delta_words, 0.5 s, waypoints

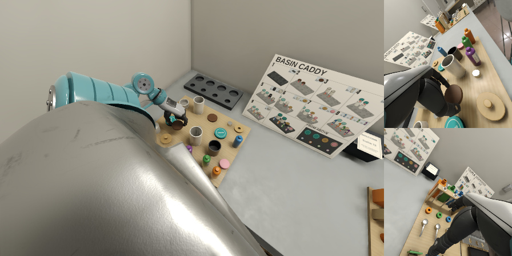R 536 337 -155, 1 100 0, 83 -1 56, 96, tips 15 -12 123, 21 106 124, 4 106 125. L -66 467 346, 0 100 0, -99 0 11, 30, tips 15 -16 124, 15 -78 125, 6 -44 67. Base. Camera 539, 0 82 57, 100 0 0

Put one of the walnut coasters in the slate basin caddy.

R right 0 L right 38 up 60 away 37 ccw 9 close 15t500493499i501506500m500500498
